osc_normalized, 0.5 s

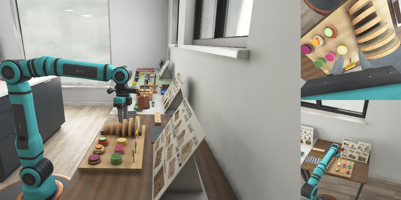R 531 -245 146, -1 -1 -100, 64 77 -1, 44. Base. Camera 318 -1196 520, 34 90 -27, 94 -35 1

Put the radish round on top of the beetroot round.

[0.645, 0.293, 0.001, 0.005, 0.001, -0.067, 0.20, 0.000, 0.000, 0.000]
